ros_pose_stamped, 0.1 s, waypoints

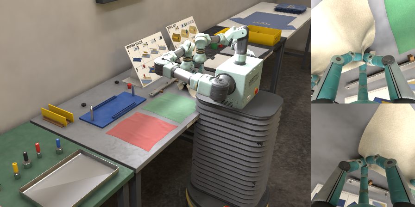R 401 -263 880, 0 0 -100, 0 100 0, 5, tips 0 1 144, 12 9 144, -11 10 144. L 400 -86 880, 0 0 -100, 0 100 0, 3, tips 0 8 143, 9 -6 143, -8 -5 142. Base. Camera -587 1720 1822, 50 -73 -48, -83 -56 0
right_pose: {position: {x: 0.4011, y: -0.2627, z: 0.8796}, orientation: {x: -0.002, y: -1.000, z: 0.000, w: 0.002}}
right_gripper: {position: 0.0048}
right_thumb: {thumb_x: 0.0000, thumb_y: 0.0008, thumb_z: 0.1443}
right_index: {index_x: 0.0119, index_y: 0.0093, index_z: 0.1439}
right_middle: {middle_x: -0.0114, middle_y: 0.0103, middle_z: 0.1444}
left_pose: {position: {x: 0.4000, y: -0.0860, z: 0.8804}, orientation: {x: -0.002, y: -1.000, z: 0.001, w: 0.001}}
left_gripper: {position: 0.0029}
left_thumb: {thumb_x: 0.0000, thumb_y: 0.0082, thumb_z: 0.1435}
left_index: {index_x: 0.0089, index_y: -0.0057, index_z: 0.1427}
left_middle: {middle_x: -0.0080, middle_y: -0.0053, middle_z: 0.1420}
base: {forward: 0.0000, left: 0.0000, turn_left: 0.000}

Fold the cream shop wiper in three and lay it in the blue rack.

right_pose: {position: {x: 0.4063, y: -0.2349, z: 0.9196}, orientation: {x: 0.003, y: -1.000, z: 0.000, w: 0.004}}
right_gripper: {position: 0.0114}
right_thumb: {thumb_x: 0.0000, thumb_y: 0.0194, thumb_z: 0.1316}
right_index: {index_x: -0.0091, index_y: -0.0050, index_z: 0.1288}
right_middle: {middle_x: 0.0098, middle_y: -0.0055, middle_z: 0.1282}
left_pose: {position: {x: 0.4052, y: -0.0582, z: 0.9304}, orientation: {x: 0.003, y: -1.000, z: -0.004, w: 0.003}}
left_gripper: {position: 0.0061}
left_thumb: {thumb_x: 0.0000, thumb_y: -0.0078, thumb_z: 0.1335}
left_index: {index_x: -0.0109, index_y: 0.0063, index_z: 0.1283}
left_middle: {middle_x: 0.0097, middle_y: 0.0058, middle_z: 0.1294}
base: {forward: 0.0001, left: -0.0006, turn_left: 0.000}
